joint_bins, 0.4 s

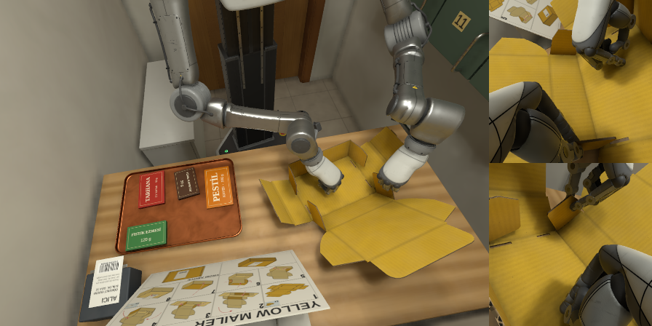R joints 22 14 -58 87 10 -55 38, 532 41 16, -8 7 -99, 86 51 -4, 0, tips 22 47 87, 19 50 134, 7 47 80, -11 43 72. L joints 27 28 -37 92 43 -71 -30, 620 183 83, 5 25 -97, -39 89 22, 0, tips 17 -42 134, 18 -56 135, 7 -48 68, -11 -47 60. Torso joints 866. Base. Camera 807 -281 751, -52 11 -85, 32 94 -7

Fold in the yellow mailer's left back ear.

128 128 128 127 128 128 128 0 128 128 128 128 128 128 128 128 128 128 128 128 105 131 120 154 92 139 138 0 128 128 128 128 128 128 128 128 128 128 128 128 128 128 128 128
